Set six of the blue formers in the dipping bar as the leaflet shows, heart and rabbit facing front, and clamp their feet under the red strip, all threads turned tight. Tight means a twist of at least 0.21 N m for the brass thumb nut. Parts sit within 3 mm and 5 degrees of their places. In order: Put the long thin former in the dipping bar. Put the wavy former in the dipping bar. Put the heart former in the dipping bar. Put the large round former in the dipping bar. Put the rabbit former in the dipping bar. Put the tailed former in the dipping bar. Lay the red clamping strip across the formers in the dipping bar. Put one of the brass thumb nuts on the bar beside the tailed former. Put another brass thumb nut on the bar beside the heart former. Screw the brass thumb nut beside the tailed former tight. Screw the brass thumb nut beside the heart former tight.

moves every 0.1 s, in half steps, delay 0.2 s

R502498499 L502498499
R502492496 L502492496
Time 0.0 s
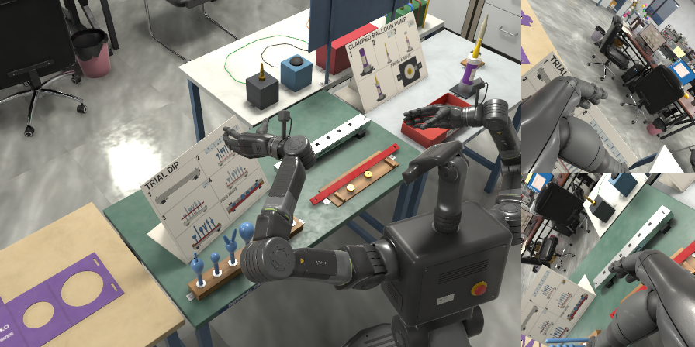C545 R613757560405519475484538591096t515488623i521606624m504606625r487607622l472604602e704806554 L485738535481525595597489523096t515512623i521394624m504394625r487393622l472396602e499741423

R503482495e512478490 L503480495e507480492
R502466493501500502500e521460481 L504464492503500500500e511458488
R505450493e523444474 L504450492e514438486
R503444495e517438476 L504442492e515432490
R503442497502500499500e512436480 L502440496e515428493
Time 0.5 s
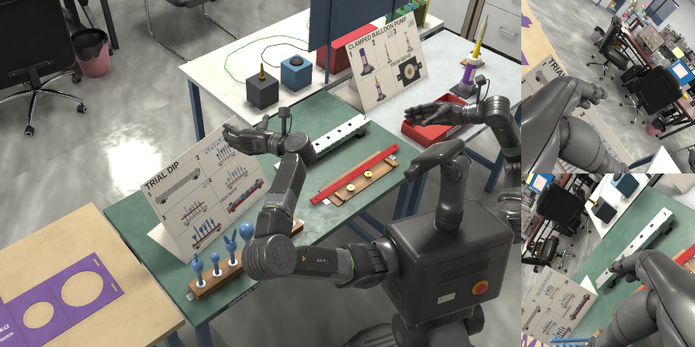C545 R613753559405518475484537591096t515488623i521606624m504606625r487607622l472604602e706802553 L486733534481524595597489522096t515512623i521394624m504394625r487393622l472396602e500737421

R500444500e511438481 L502444499e513430494
R500448500e509444480 L500450500e511434494
R500450500e509446480 L500450500e512434496
R502452499e511448481 L500450500e510436497
R503452500e509448483 L501452502e509438498
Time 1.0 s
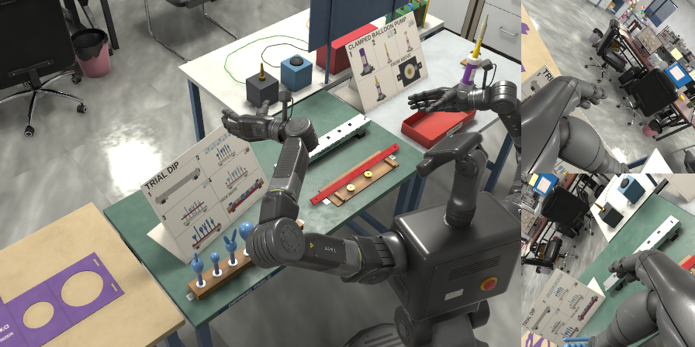C545 R613740559405519475483536592096t515488623i521606624m504606625r487607622l472604602e709787548 L486720534481524595597489522096t515512623i521394624m504394625r487393622l472396602e504721419

R501456502e507450484 L501454502e507442499
R500454503e506448485 L501452502e509442498
R500454503e507450487 L500456503e507444499
R501456502498500501500e507452487 L500458503e507444499
R501458502e506452488 L500458503e506446501
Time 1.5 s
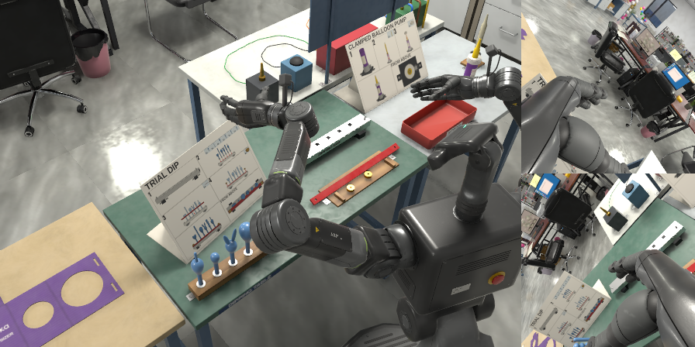C545 R613728559405519476484536592096t515488623i521606624m504606625r487607622l472604602e711774544 L486709534481524595597489522096t515512623i521394624m504394625r487393622l472396602e506706419

R500458503e506450488 L501456502498500501500e506446501
R500462503e507452487 L501462502e504448502
R500476503499500498500e510464487 L500476503e501456502
Re508480491
L500498503499500498500
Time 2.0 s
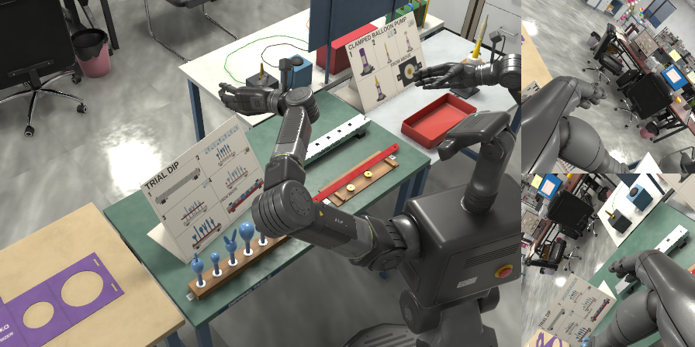C545 R613719559405518475483537591096t515488623i521606624m504606625r487607622l472604602e713763540 L486699534481525595597489523096t515512623i521394624m504394625r487393622l472396602e507693419

hold
hold
L502496499
hold
B501497501
B504490503
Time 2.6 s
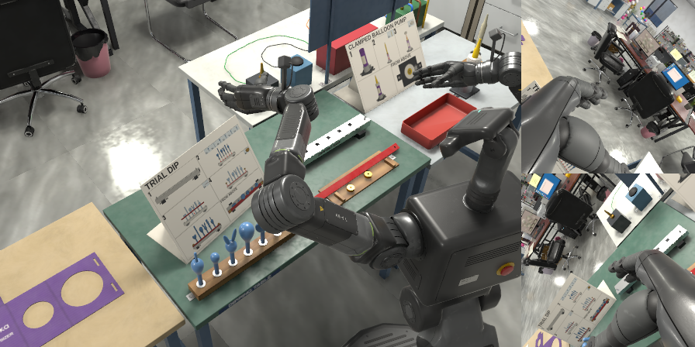C545 R613718560405519475484538591096t515488623i521606624m504606625r487607622l472604602e714760539 L485699535481526595597489523096t515512623i521394624m504394625r487393622l472396602e507690419

B508480507
B513469511
B517459514
B521451517
B524445519
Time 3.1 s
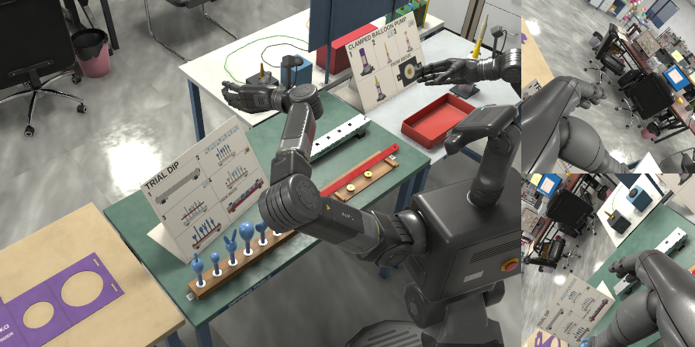C545 R616718563406519474482537591096t515488623i521606624m504606625r487607622l472604602e718760546 L489699536479525595596488524096t515512623i521394624m504394625r487393622l472396602e514689422

B526440521
B527437522
B527436522
B527436522
B526438521
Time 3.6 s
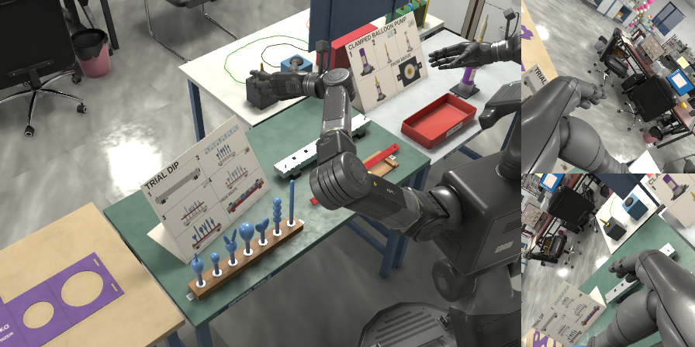C545 R632718585408519467476538589096t515488623i521606624m504606625r487607622l472604602e734760574 L507699549473526593594489531096t515512623i521394624m504394625r487393622l472396602e540690436

B525442520
B522448518
B519455516
B515463513
B511473509
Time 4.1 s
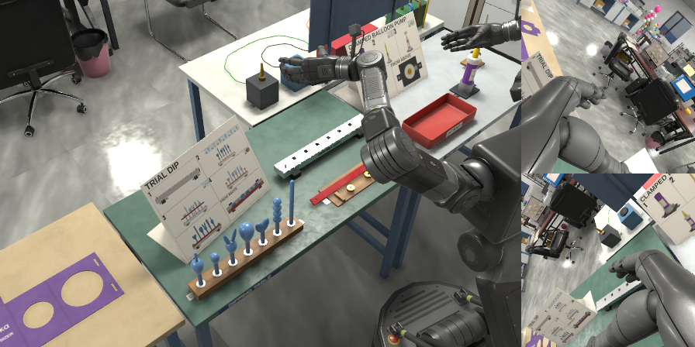C545 R648718609410519460469538587096t515488623i521606624m504606625r487607622l472604602e750760604 L526699564466526590592489538096t515512623i521394624m504394625r487393622l472396602e566690453

B507483506
hold
hold
hold
hold
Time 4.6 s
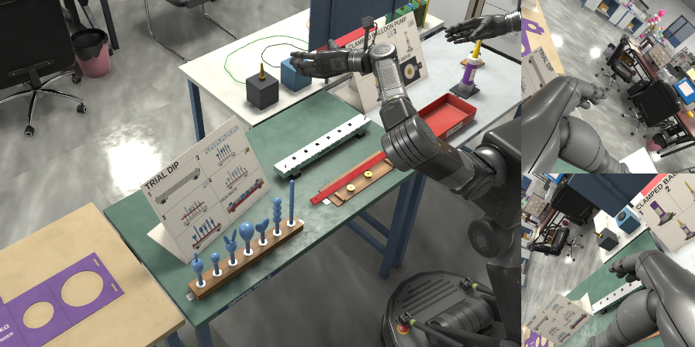C545 R653719619412519457466538586096t515488623i521606624m504606625r487607622l472604602e755760617 L533699570463526589591489541096t515512623i521394624m504394625r487393622l472396602e576690459

hold
hold
R503500503
hold
hold
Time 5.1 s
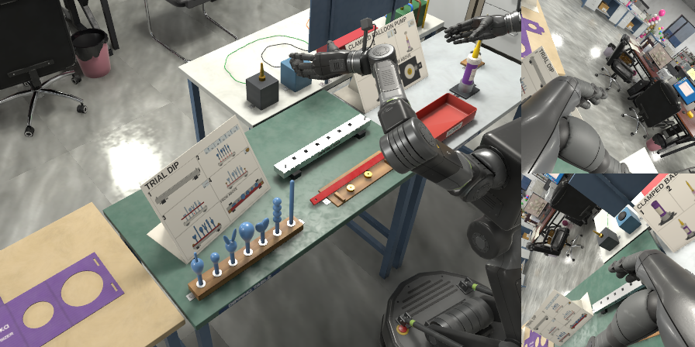C545 R653718618412519457466538586096t515488623i521606624m504606625r487607622l472604602e755760617 L532699569463526589591489541096t515512623i521394624m504394625r487393622l472396602e576690460

hold
hold
hold
Lr500503501
Li501500500m501500500r500525500l501510505
Li502500500m502500500r501555484l504540505
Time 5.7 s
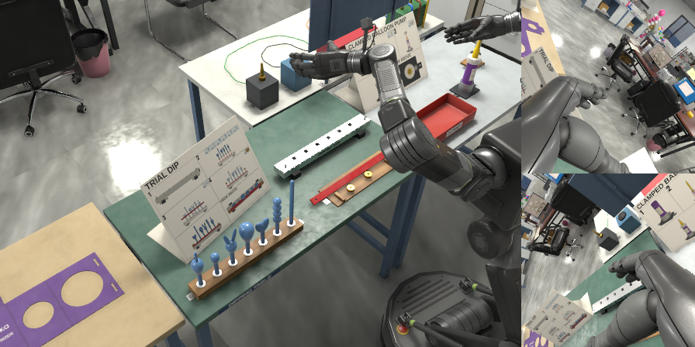C545 R653718618412519457466538586096t515488623i521606624m504606625r487607622l472604602e755760617 L532699569463526589591489541096t515512623i521394624m504394625r487393622l472396602e576690460

Li502500500r502558458l507562483
Lr502536448l506550456
Lr501511463l503522457
Lr501501485l500501478
Lr501500496l501500494
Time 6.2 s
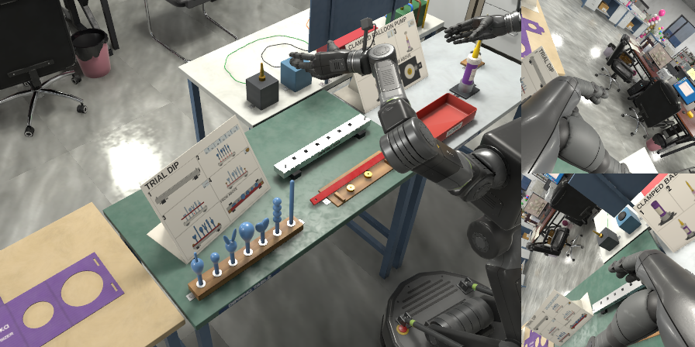C545 R653718618412519457466538586096t515488623i521606624m504606625r487607622l472604602e755760617 L532699569463526589591489541096t515512623i523395624m506394625r489459582l478459586e576690460

Ll501500498
L501504502502500496500r500500499l500500498
L501516507505502491500l500500498
L502532512511506481500l500500498
L501552517516508469500e475528497
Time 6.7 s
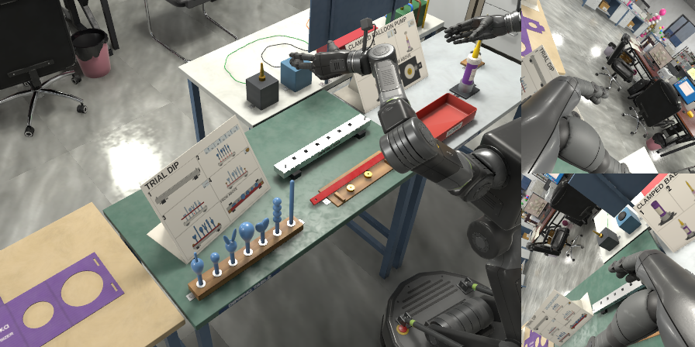C545 R653718618412519457466538586096t515488623i521606624m504606625r487607622l472604602e755760617 L532700569463525590590487541096t515512623i523394624m506394625r490460566l479461562e576690460

L503568520523510456500e469536497
L509584524529510443500e463546496
L516596526535508431500e458558495
L523606528539506420500e453570496
L530612527543504409500e453582492
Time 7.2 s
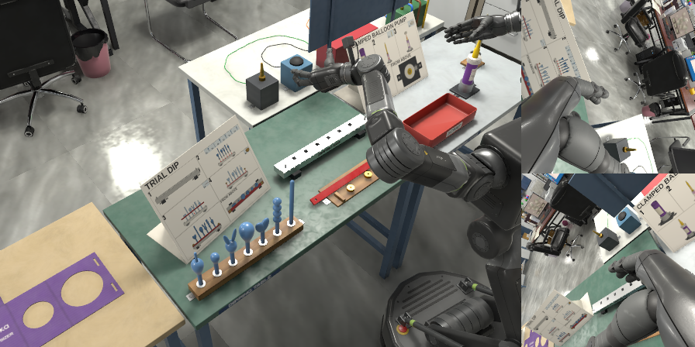C545 R653718618412519457466538586096t515488623i521606624m504606625r487607622l472604602e755760617 L534714574477518596583452529096t515512623i523394624m506394625r490460566l479461560e570697459

L537612524544500398500e454592491
L545612521547496386500e459602487
L551606516546490376500
L557602511547486367500
L558592505545480358500
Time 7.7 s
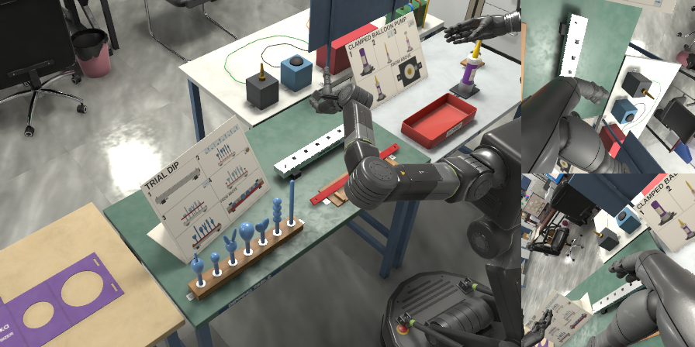C545 R653718618412519457466538586096t515488623i521606624m504606625r487607622l472604602e755760617 L542741580482495598518402498096t515512623i523394624m506394625r490460566l479461560e559717457

L556582499544478350500
L548572492540474345500e509638473
L540562486539474343500e522632467
L531556481537472342500e537632466
L520550474536470340500e550628463
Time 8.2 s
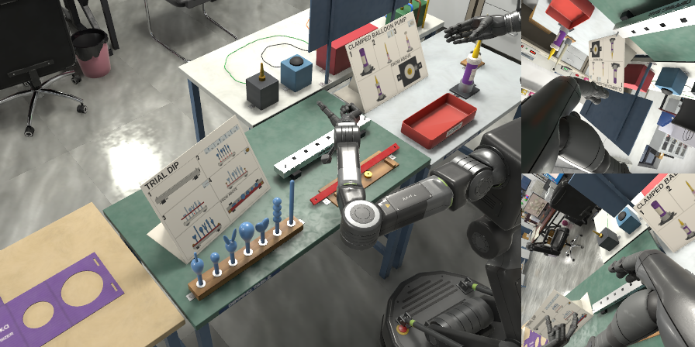C545 R653718618412519457466538586096t515488623i521606624m504606625r487607622l472604602e755760617 L553761580455497589421454459096t515512623i523394624m506394625r490460566l479461560e556747452

L511546468537470342500
L500546462538470349500
L491548456539468356500e579602465
L481550451539468363500e585590465
L477554446540466371500e587576468
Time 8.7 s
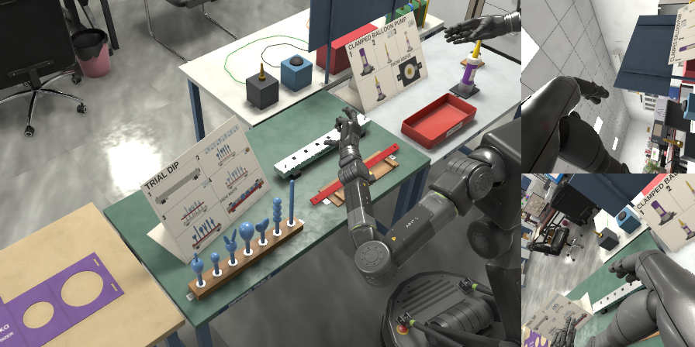C545 R653718618412519457466538586096t515488623i521606624m504606625r487607622l472604602e755760617 L556775573454534582454570445096t515512623i523394624m506394625r490460566l479461560e568776443

L475556443540466381500e587566471
L478558443537466393500e584552474
L481560444536466407500e579542477
L485556446532468418500e575534481
L488552450529470431500e566528486
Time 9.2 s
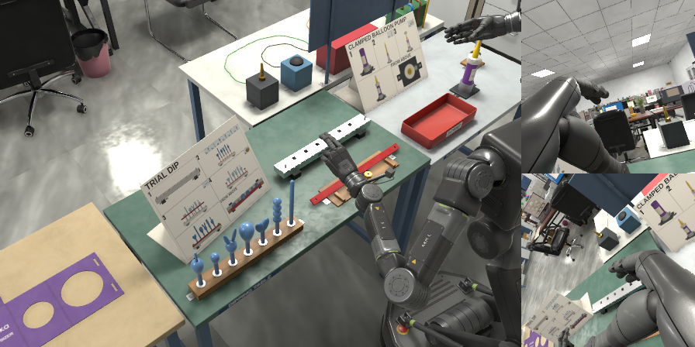C545 R653718618412519457466538586096t515488623i521606624m504606625r487607622l472604602e755760617 L551789559472543586552582476096t515512623i523394624m506394625r490460566l479461560e589795436

L492544458525474442500e554520487
L495538465521478455500e544512491
L497528474513484469500
L497518484508490481500
L499508493502496490500
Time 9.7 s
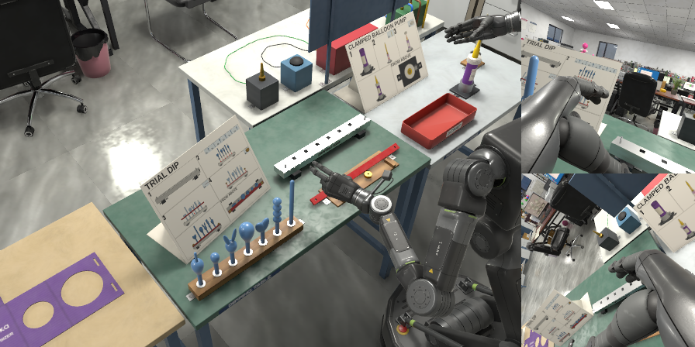C545 R653718618412519457466538586096t515488623i521606624m504606625r487607622l472604602e755760617 L549800548473536589588547507096t515512623i523394624m506394625r490460566l479461560e604801433

L499502498
L498500501500500500500
hold
hold
L492508486501494494500t500496501i500507501m500504500
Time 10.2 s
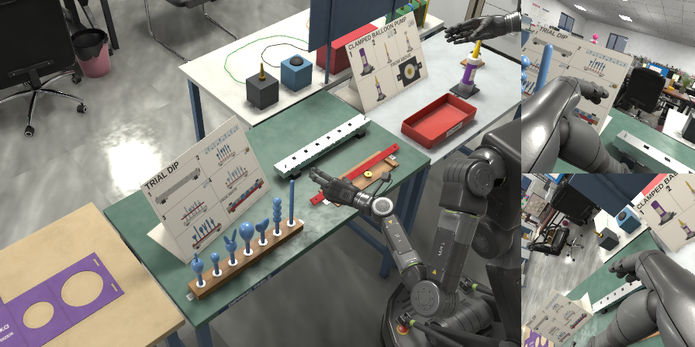C545 R653718618412519457466538586096t515488623i521606624m504606625r487607622l472604602e755760617 L549802547473536589590541511096t515512623i523394624m506394625r490460566l479461560e607802432

L481520469503486488500t500491501i500513501m500509500
L468534451506478482500t500489501i500514501m500512500e537504491
L461540442508474478500t500487500i501511500m500512500
L457544434507472477500t500488500i501511500m500512500
L457544434507470477500t500488500i500511500m500512500
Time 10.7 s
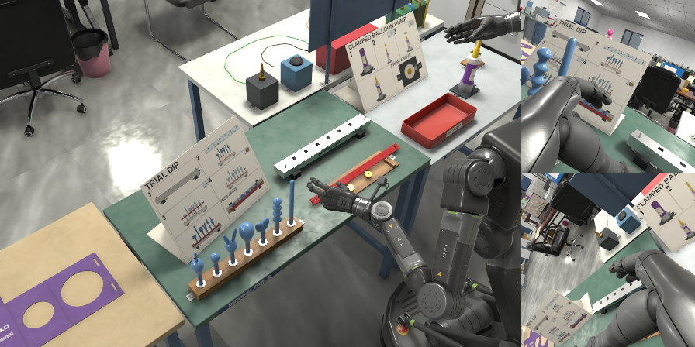C545 R653718618412519457466538586096t515488623i521606624m504606625r487607622l472604602e755760617 L545806540467536587592533521080t515502624i523409626m506405625r490460566l479461560e611802432

L456546433507470477500t500487500i500511500m500512500e527504496
L456544435508470475500t500488500i500512500m500512500e517500496
L456544435508472475500t500490500i500511500m500512500e509498495
L460542440507472477500t500491500i500506500m500510500e507500499
L466536451505476481500t500498500i500503500m500505500e503502500
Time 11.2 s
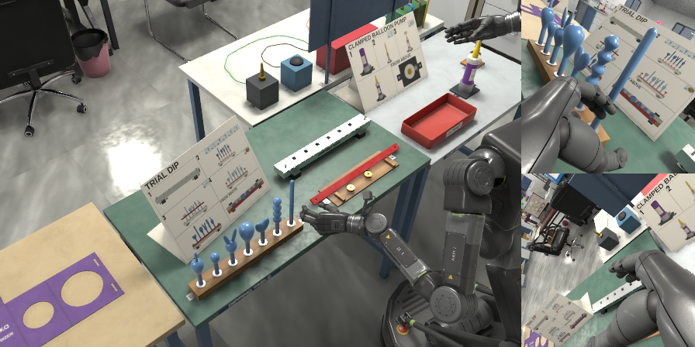C545 R653718618411519457466538586096t515488623i521606624m504606625r487607622l472604602e755760617 L534817523454538580589513545042t515482624i524427626m506424625r490460566l479461560e619803430

L474524464504482486500t500497500m500503500
L485512481502490493500i500503499l500500499
L494504492500496497500t501487497i499507498m500507498r500500498l500499498
Lt500499500i500501500m500501500r499500500l500500499
Lt500501500i500498500m501499500r500500501
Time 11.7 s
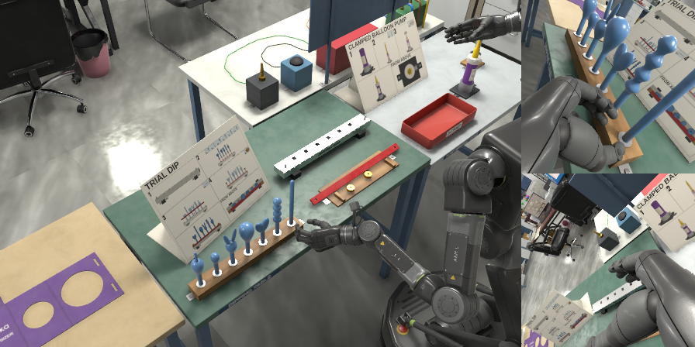C545 R653718617412519457466538586096t515488623i521606624m504606625r487607622l472604602e755760617 L528824513447541575582500558028t515476624i524433625m506432625r490460566l479461560e620803430

Lt499504501i500496501r500500501l500500501
Lm500498500
L500498503
L501498504
hold
L500498503
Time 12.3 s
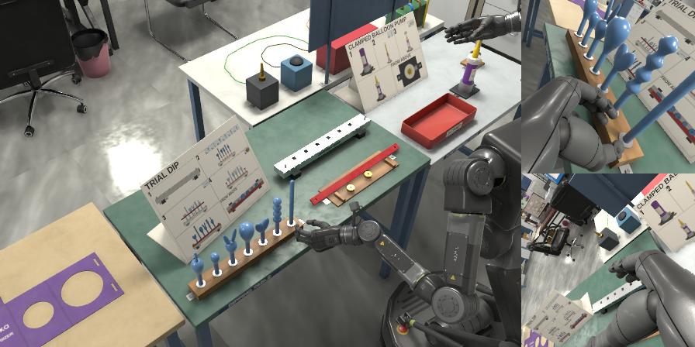C545 R653718617412519457466538586096t515488623i521606624m504606625r487607622l472604602e755760617 L528824513447541574582500558027t515474624i523432625m506432625r490460566l478461560e620803430

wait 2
L483502521
L469506538e457516527
L462508546
L466506538
L474504531
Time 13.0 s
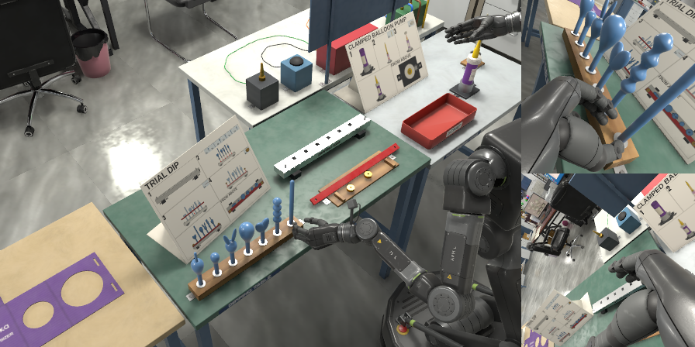C545 R653718617411519457466537586096t515488623i521606624m504606625r487607622l472604602e755760617 L525824517447541575582500558027t515474624i523432625m506432625r490460566l478461560e616805433

L480500526
L488500517
hold
hold
Lt500497500i500503500m500502500
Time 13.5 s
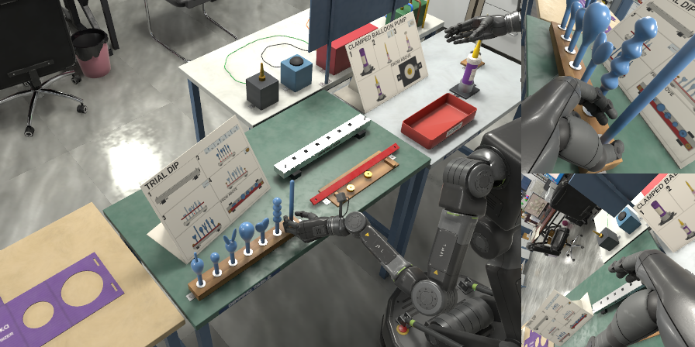C545 R653718618411519457466538586096t515488623i521606624m504606625r487607622l472604602e755760617 L519825524447541575582500558027t515474624i523432625m506432625r490460566l478461560e609808439

Lt500495500i500505500m500504500
Li500505500m500504500
Lt500496500i500505500m500504500
Lt500497500i500505500m500504500
Lt500497500i500505500m500504500
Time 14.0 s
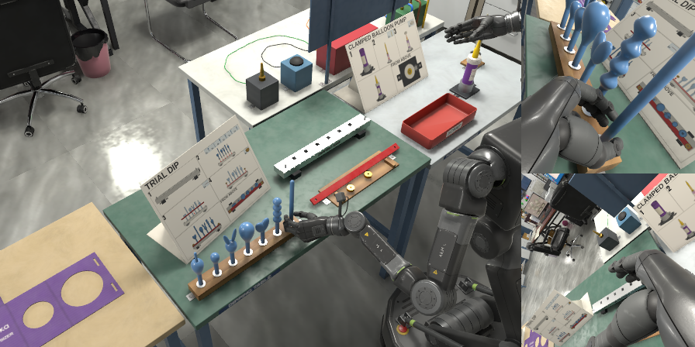C545 R653718618412519457466538586096t515488623i521606624m504606625r487607622l472604602e755760617 L519825524447541574582500558019t515470624i523436626m506435625r490460566l478461560e609808439

Lt500496500i500506500m500504500
Lt500496500i500504500m500504500
Lt500501500i500500499m500505500
Lt500496499i499504499m500501500
Lt501489497i499507498m500503498r500500498l501500498
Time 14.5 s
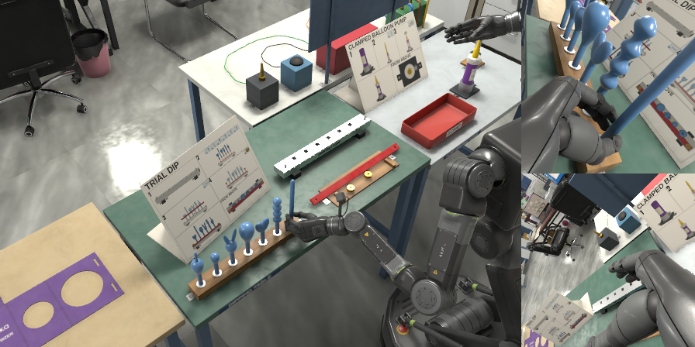C545 R653718618412519457466538586096t515488623i521606624m504606625r487607622l472604602e755760617 L519825524447541574582500558011t515467625i524442626m506441625r490460566l478461560e609808439

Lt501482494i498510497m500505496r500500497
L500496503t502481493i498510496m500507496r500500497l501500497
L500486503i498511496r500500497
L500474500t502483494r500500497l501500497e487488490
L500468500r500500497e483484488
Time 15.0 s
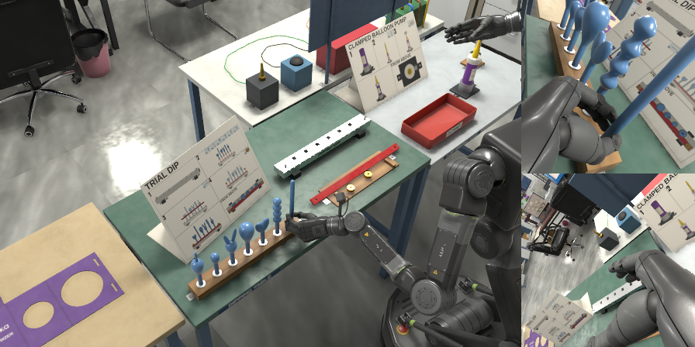C545 R653718618412519457466538586096t515488623i521606624m504606625r487607622l472604602e755760617 L519825524447541574582500558008t515466624i524443626m506442624r490460564l479461557e609808439

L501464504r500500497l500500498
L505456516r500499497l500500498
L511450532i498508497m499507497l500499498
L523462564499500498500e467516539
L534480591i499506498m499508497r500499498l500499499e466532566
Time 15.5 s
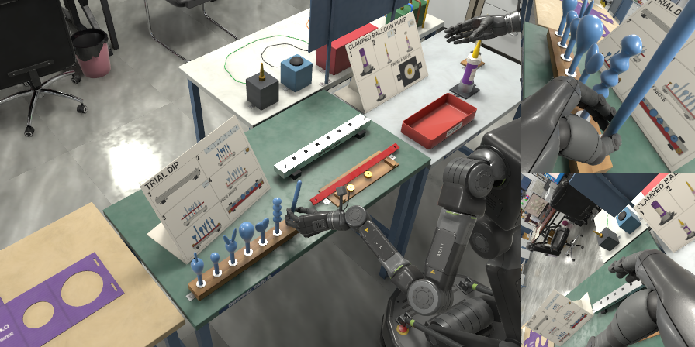C545 R653718617412519457466538586096t515488623i521606624m504606625r487607622l472604602e755760617 L519818525447541574582500558007t515465624i524446625m507442624r490460559l479461554e606806437

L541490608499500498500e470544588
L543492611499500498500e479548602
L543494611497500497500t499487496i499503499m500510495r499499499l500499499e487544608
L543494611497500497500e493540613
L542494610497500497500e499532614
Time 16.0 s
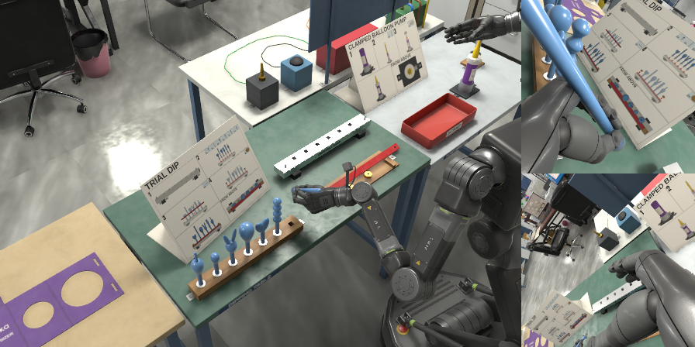C545 R653718618411519457467538586096t515488623i521606624m504606625r487607622l472604602e755760617 L526813545447542574581500558002t517462623i524449624m506441625r490459557l479459552e599813453

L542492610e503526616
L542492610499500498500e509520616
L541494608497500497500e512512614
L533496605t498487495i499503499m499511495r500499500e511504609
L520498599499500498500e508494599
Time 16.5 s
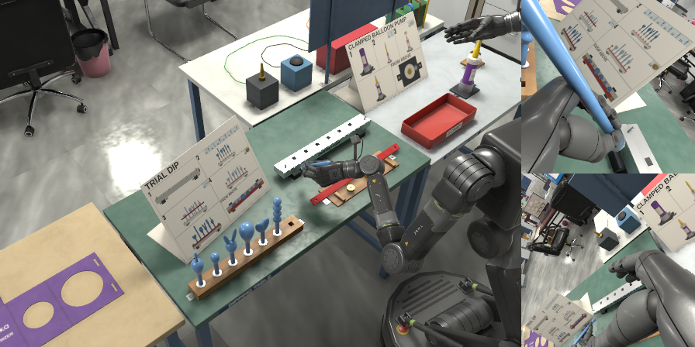C545 R653718618411519457467538586096t515488623i521606624m504606625r487607622l472604602e755760617 L536812572448544573581499559002t517462624i524448625m506441625r490458556l478458551e598821481

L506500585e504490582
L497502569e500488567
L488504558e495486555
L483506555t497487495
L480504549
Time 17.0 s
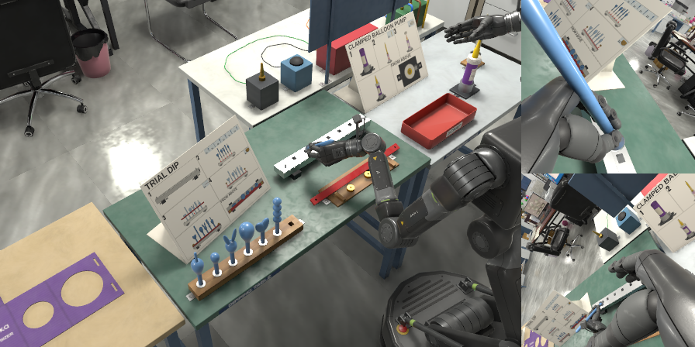C545 R653719618411519457466538586096t515488623i521606624m504606625r487607622l472604602e755760617 L540812594448546572581499559002t517462624i523448625m505441625r490457556l478458551e600820503

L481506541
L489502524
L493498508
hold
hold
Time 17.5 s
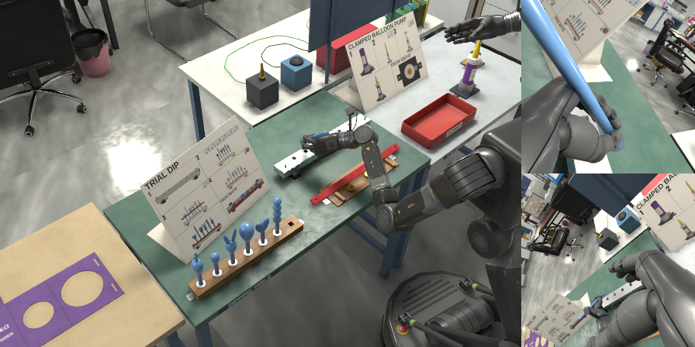C545 R653719618411519457466538586096t515488623i521606624m504606625r487607622l472604602e755760617 L536813606448546572581499559002t516462624i523448625m505441625r490457556l478458551e598817513

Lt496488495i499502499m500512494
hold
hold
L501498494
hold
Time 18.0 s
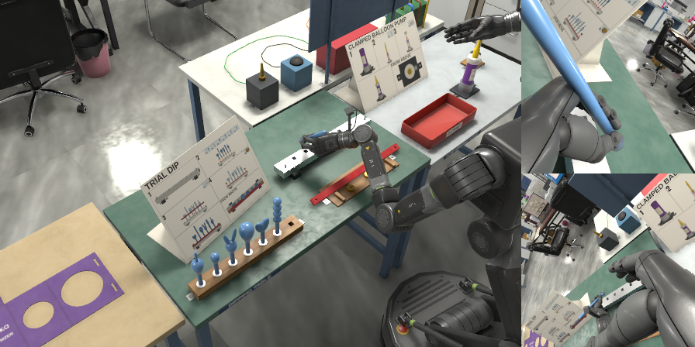C545 R653719618411519457466538586096t515488623i521606624m504606625r487607622l472604602e755760617 L536813606448546572581499559003t515462623i523449624m506441625r490457556l478458551e598816514

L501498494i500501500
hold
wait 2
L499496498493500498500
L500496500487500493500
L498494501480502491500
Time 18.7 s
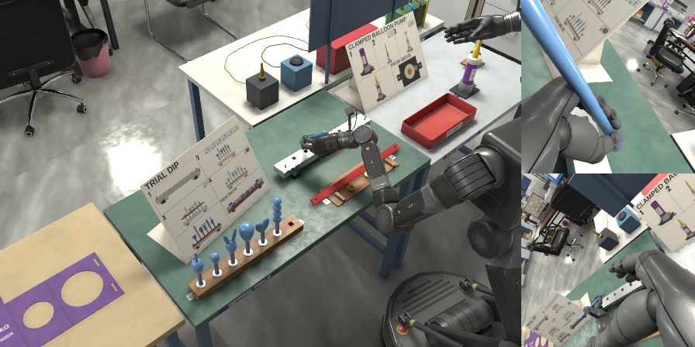C545 R653719618412519457466538586096t515488623i521606624m504606625r487607622l472604602e755760617 L536813605448546572581499559003t515462623i523448625m506441625r490457556l478458551e598817513

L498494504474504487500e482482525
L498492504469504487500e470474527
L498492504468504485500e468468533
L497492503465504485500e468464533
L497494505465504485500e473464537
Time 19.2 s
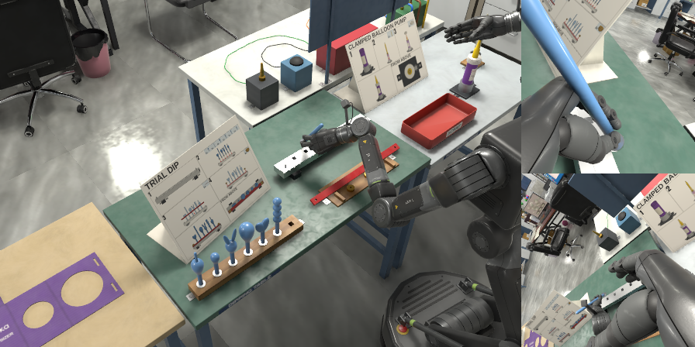C545 R653719618411519457466538586096t515488623i521606624m504606625r487607622l472604602e755760617 L536813606454561564582502557003t515462623i523448625m506441625r490457556l478458551e595813518

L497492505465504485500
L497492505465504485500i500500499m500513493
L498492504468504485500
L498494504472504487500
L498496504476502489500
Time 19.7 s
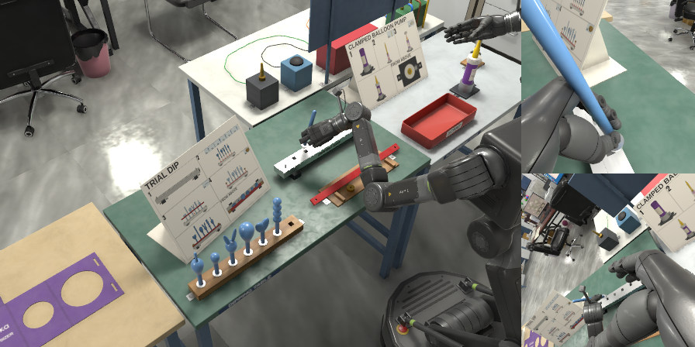C545 R653719618411519457466538586096t515488623i521606624m504606625r487607622l472604602e755760617 L535813606465582544584507553003t515462623i523448625m506441625r490457556l478458551e589805527

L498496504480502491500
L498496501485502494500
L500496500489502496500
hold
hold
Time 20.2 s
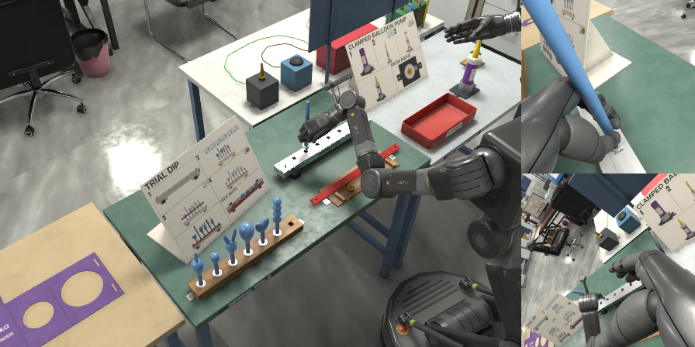C545 R653719618411519457466538586096t515488623i521606624m504606625r487607622l472604602e755760617 L535813607474592528586510550003t515463623i523448624m507441625r490457556l478458551e588798534

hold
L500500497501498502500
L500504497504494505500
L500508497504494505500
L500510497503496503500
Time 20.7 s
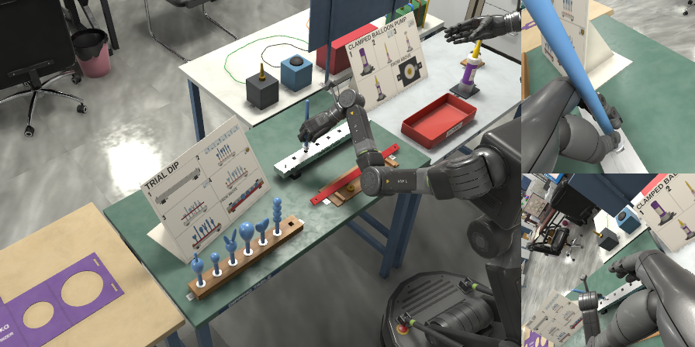C545 R653718618412519457466538586096t515488623i521606624m504606625r487607622l472604602e755760617 L535813607474593525586511550003t515463623i523448624m507441625r490457556l478458551e588797535

L500510497
L500510497
L500510497
L499510496
L500510497
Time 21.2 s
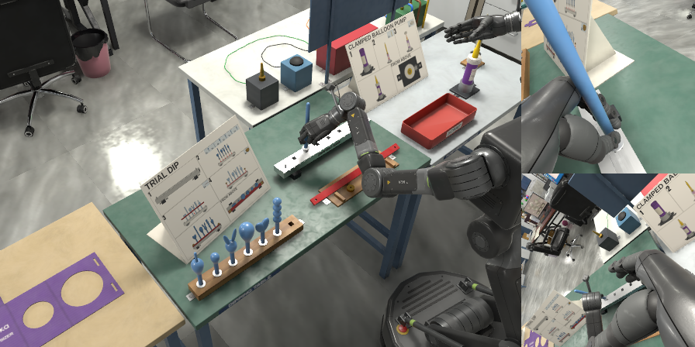C545 R653719618411519457466538586096t515488623i521606624m504606625r487607622l472604602e755760617 L535816607471592526585512552003t515463623i523448624m507441625r490457556l478458551e589799535

L500510497
L499508498
L499508498
L499506498
hold
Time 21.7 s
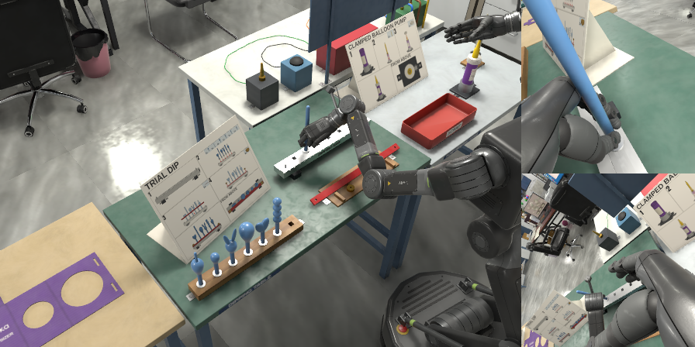C545 R653719618412519457466538586096t515488623i521606624m504606625r487607622l472604602e755760617 L535819607471592526585512552003t515463623i523448624m507441625r490457556l478458551e589800534

hold
L502500496t498494498m499507497
L505500493t500501500m500501500
L513498484i500499500m500499500
L523498471t500502500i500498500m500499500
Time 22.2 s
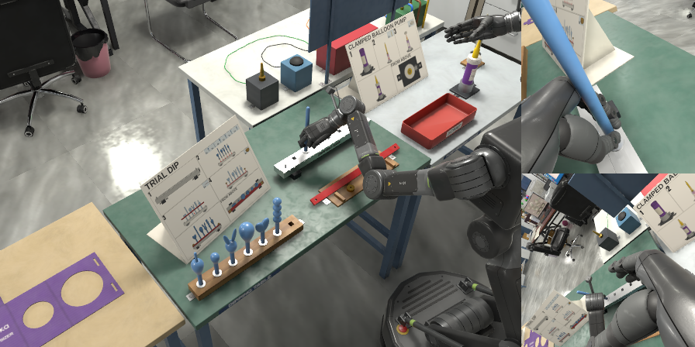C545 R653718618411519457466538586096t515488623i521606624m504606625r487607622l472604602e755760617 L535819607471592526585512552004t515463623i523448624m507440625r490457556l478458551e590800534

L533496445503500500500t499502500i500497500m500498499e498534453
L538494413504498502500t500503500i499500499m500499499e497548426
L523496392512498506500t500508501i498497498m500493500r500501502l500501501e492554401
L498498392519498508500i500491500m500495500r500502506l501502505
L477504395522498508500t500506501i500491501r500501505l500501504
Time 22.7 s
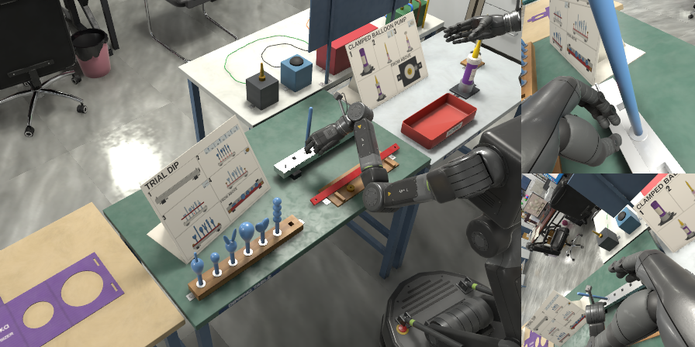C545 R653719618412519457466538586096t515488623i521606624m504606625r487607622l472604602e755760617 L541819596470591528585511552012t515466624i524443624m507437625r490457556l478458551e590806525

L471506400520500509500l500501503
L468506400520500509500r500500502l500500502
L470506399520500509500r500500502e498516373
L470506396522498511500r500500502l501500502e503508369
L471506397522498511500m499500500r500500502e509500370
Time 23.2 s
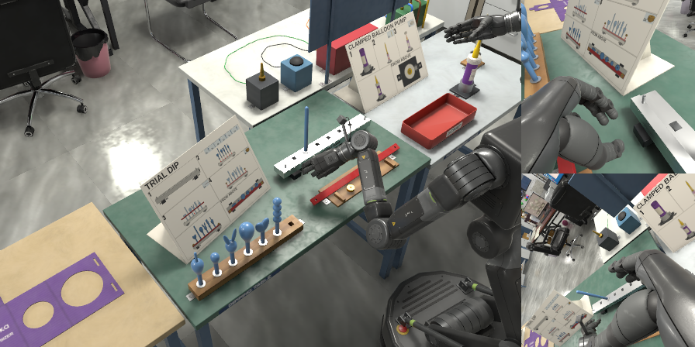C545 R653719618412519457466538586096t515488623i521606624m504606625r487607622l472604602e755760617 L536820572464582543584508554026t515474625i524433625m507433625r490459562l478460556e589816498

L471506397522498511500r500500502l500500502
L470506399520500509500
L470506399520500509500r500501501l500500501
L470506399520498509500r500501501
L470506399522498511500e549468389
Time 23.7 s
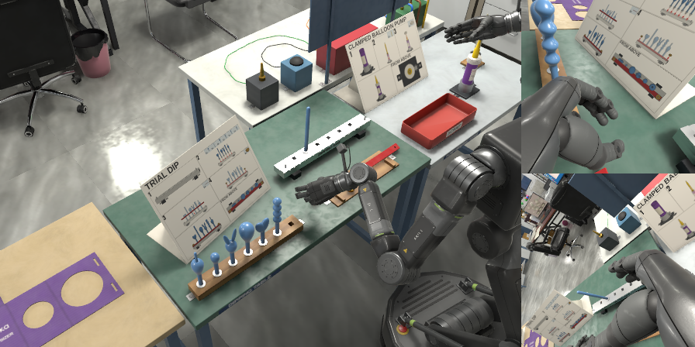C545 R653718618412519457466538586096t515488623i521606624m504606625r487607622l472604602e755760617 L529821548457570557583506556026t515474625i524433625m506433625r490459565l478460559e593816467

L471506400522498511500e554464398
L471506400522500511500e558464410
L471508400520498509500e565468425
L470508401520498509500e565472437
L472508404520498509500e564476452
